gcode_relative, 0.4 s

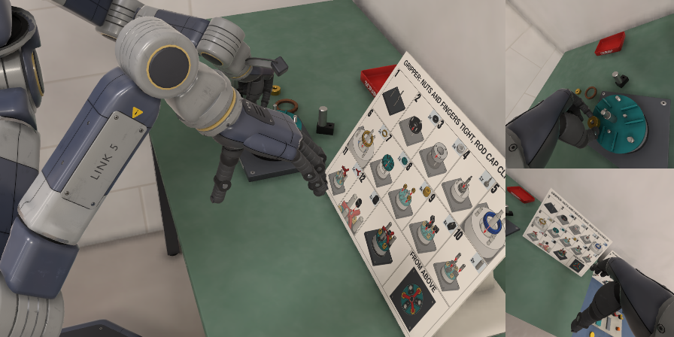R 375 -380 327, 0 0 -100, 100 0 0, 96, tips 15 -12 123, 21 106 124, 4 106 125, -13 107 122, -28 104 102. L 513 118 82, 0 -1 -100, -68 -73 0, 10, tips 15 -29 124, 15 -64 125, 6 -43 73, -10 -40 65, -22 -39 59. Base. Camera 199 -974 865, 20 74 -64, 96 -28 -2

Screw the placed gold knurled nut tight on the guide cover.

T2 G91 G1 X0.6 Y0.2 Z0.2 A0.1 B0.1 C-9.5 S0.0
T2 M100 (thumb) 0.3 -5.0 -1.2
T2 M100 (index) 1.2 2.7 -1.4
T2 M100 (middle) 0.1 -0.2 -2.3
T2 M100 (ring) 0.0 0.0 -2.4
T2 M100 (little) 0.5 0.2 -1.2
